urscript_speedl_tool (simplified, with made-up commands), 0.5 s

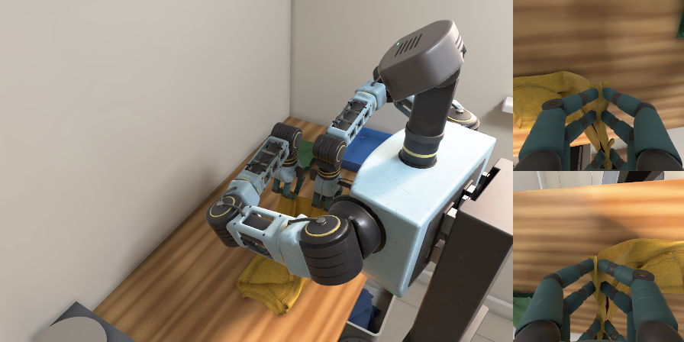R 174 824 839, 6 99 8, -53 10 -84, 1, tips 18 -11 128, 19 6 127, -19 9 128, -19 -10 129. L 66 825 903, 5 100 9, 62 -10 78, 1, tips 19 11 128, 19 -7 127, -19 -9 128, -19 10 128. Base. Camera 987, -3 63 77, 100 4 0

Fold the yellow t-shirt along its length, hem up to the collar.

right: speedl(in_tool([0.001, 0.078, -0.004, -0.01, -0.01, 0.00]), a=5)
right: rq_move(255)
right: set_thumb([0.000, 0.000, 0.000])
right: set_index([0.000, 0.000, 0.000])
right: set_middle([0.000, 0.000, 0.000])
right: set_ring([0.000, 0.000, 0.000])
left: speedl(in_tool([-0.008, -0.078, -0.005, 0.00, 0.00, 0.01]), a=5)
left: rq_move(255)
left: set_thumb([0.000, 0.000, 0.000])
left: set_index([0.000, 0.000, 0.000])
left: set_middle([0.000, 0.000, 0.000])
left: set_ring([0.000, 0.000, 0.000])
set_base([0.000, 0.000, 0.000])
